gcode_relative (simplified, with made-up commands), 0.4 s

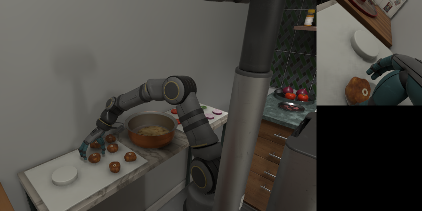R 518 129 40, 0 1 -100, 26 96 1, 61, tips 13 3 105, 18 76 105, 4 76 105. Base. Camera -183 494 586, 63 -67 -40, -72 -70 2

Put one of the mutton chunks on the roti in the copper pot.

G91 G1 X-0.1 Y0.3 Z-8.4 A0.0 B0.0 C0.0 S60.9
